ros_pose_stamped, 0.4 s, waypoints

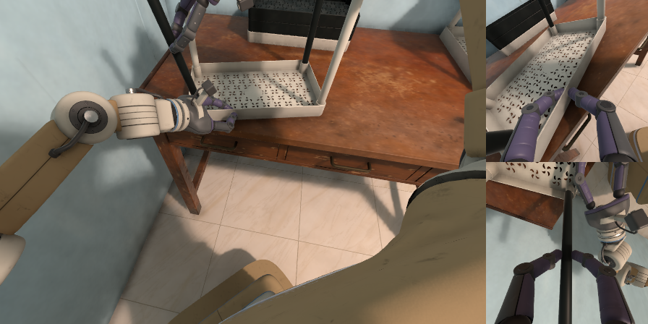R 537 -169 193, 19 61 -77, -96 29 0, 12, tips 0 -15 146, 0 14 146. L 476 -243 28, 17 -84 -51, -96 -2 -29, 1, tips 0 9 146, 0 -9 146. Camera 117 -42 403, 48 -32 -82, -55 -83 0
right_pose: {position: {x: 0.5373, y: -0.1693, z: 0.1928}, orientation: {x: -0.560, y: 0.756, z: 0.201, w: 0.273}}
right_gripper: {position: 0.0120}
right_thumb: {thumb_x: 0.0000, thumb_y: -0.0150, thumb_z: 0.1458}
right_index: {index_x: 0.0000, index_y: 0.0136, index_z: 0.1463}
left_pose: {position: {x: 0.4760, y: -0.2427, z: 0.0277}, orientation: {x: 0.569, y: -0.658, z: 0.430, w: 0.241}}
left_gripper: {position: 0.0011}
left_thumb: {thumb_x: 0.0000, thumb_y: 0.0092, thumb_z: 0.1456}
left_index: {index_x: 0.0000, index_y: -0.0085, index_z: 0.1461}

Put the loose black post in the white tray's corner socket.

right_pose: {position: {x: 0.5372, y: -0.1669, z: 0.1906}, orientation: {x: -0.514, y: 0.787, z: 0.190, w: 0.283}}
right_gripper: {position: 0.0002}
right_thumb: {thumb_x: 0.0000, thumb_y: -0.0042, thumb_z: 0.1413}
right_index: {index_x: 0.0000, index_y: -0.0035, index_z: 0.1391}
left_pose: {position: {x: 0.4761, y: -0.2427, z: 0.0278}, orientation: {x: 0.569, y: -0.658, z: 0.431, w: 0.241}}
left_gripper: {position: 0.0000}
left_thumb: {thumb_x: 0.0000, thumb_y: 0.0028, thumb_z: 0.1432}
left_index: {index_x: 0.0000, index_y: 0.0031, index_z: 0.1403}
